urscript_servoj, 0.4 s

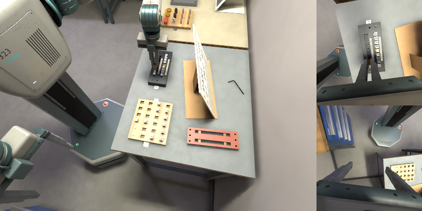R joints 101 57 -76 138 -69 101 -97, 393 -260 1074, 0 0 -100, 0 100 0, 128. L joints 86 70 -97 138 81 -84 -6, 400 329 886, 0 0 -100, 97 26 0, 11. Torso joints 687. Base. Camera 701 -162 1540, -24 38 -89, 89 44 -5
servoj([1.7688, 1.0031, -1.3348, 2.4067, -1.1959, 1.7551, -1.6900]) # right
rq_move(0) # right
servoj([1.5033, 1.2185, -1.6924, 2.4156, 1.4155, -1.4610, -0.1046]) # left
rq_move(233) # left
set_torso([0.687])
set_base([0.000, 0.000, 0.0000])

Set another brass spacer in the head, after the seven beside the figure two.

servoj([1.4569, 1.2202, -1.7133, 2.4015, 1.3568, -1.4305, -0.1110]) # left
rq_move(241) # left
set_base([0.000, 0.000, 0.0003])
